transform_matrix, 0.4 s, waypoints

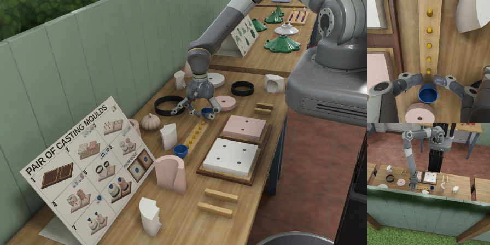R 558 -157 876, -1 0 -100, 100 7 -1, 21, tips 0 -24 158, 30 125 157, 0 20 160, -30 122 159. Base. Camera 1 896 1619, 44 -72 -54, -87 -49 -7
matrix: -0.073 0.997 -0.013 0.558 0.997 0.073 0.001 -0.157 0.002 -0.013 -1.000 0.876; gripper: 0.021; thumb: 0.000 -0.024 0.158; index: 0.030 0.125 0.157; middle: 0.000 0.020 0.160; ring: -0.030 0.122 0.159
base: 0.000 0.000 0.000

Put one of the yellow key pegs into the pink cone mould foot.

matrix: -0.035 0.999 -0.003 0.561 0.999 0.035 -0.007 -0.159 -0.007 -0.003 -1.000 0.862; gripper: 0.022; thumb: 0.000 -0.025 0.157; middle: 0.000 0.021 0.160; ring: -0.030 0.124 0.157
